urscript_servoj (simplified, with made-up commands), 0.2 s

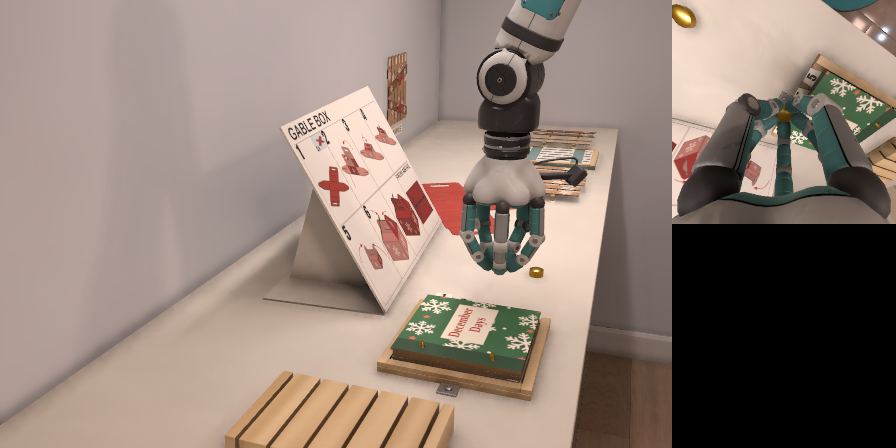R joints 16 58 98 0 24 -72, 562 -143 882, 0 0 -100, 56 83 0, 16, tips 0 -16 147, 16 -5 146, 10 13 147, -10 13 147, -15 -5 147. Torso joints 866. Camera 519 776 1244, 28 -90 -32, -96 -29 -2
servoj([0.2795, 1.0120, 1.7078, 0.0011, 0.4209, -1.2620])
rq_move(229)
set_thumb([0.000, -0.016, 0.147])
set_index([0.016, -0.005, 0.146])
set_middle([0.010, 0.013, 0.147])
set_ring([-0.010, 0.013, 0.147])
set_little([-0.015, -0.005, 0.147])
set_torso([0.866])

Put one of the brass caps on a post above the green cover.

servoj([0.2030, 0.9950, 1.7061, -0.0015, 0.4402, -1.5845])
rq_move(253)
set_thumb([0.000, -0.003, 0.140])
set_index([0.002, 0.000, 0.138])
set_middle([-0.001, 0.000, 0.138])
set_ring([0.000, 0.000, 0.137])
set_little([0.001, 0.000, 0.138])
